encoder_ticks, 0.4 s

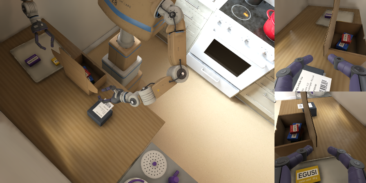R joints 41 45 -36 67 -68 18 110, 468 -249 208, 27 79 -55, 95 -32 0, 30, tips 0 -24 146, 0 23 147. L joints 46 47 -53 75 -53 21 122, 472 209 208, 26 -80 -54, -95 -31 0, 30, tips 0 24 146, 0 -23 147. Torso joints 708. Base. Camera 828 541 1286, -42 -16 -89, -63 76 16
2514,2557,1638,2805,1275,2253,3301,30,0,-24,146,0,23,147,2573,2578,1448,2896,1442,2285,3439,30,0,24,146,0,-23,147,708,0,0,2048

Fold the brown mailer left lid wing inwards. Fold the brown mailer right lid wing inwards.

2486,2505,1647,2856,1312,2190,3341,17,0,-17,146,0,16,147,2560,2530,1428,2940,1493,2215,3483,17,0,17,146,0,-16,147,709,0,0,2048
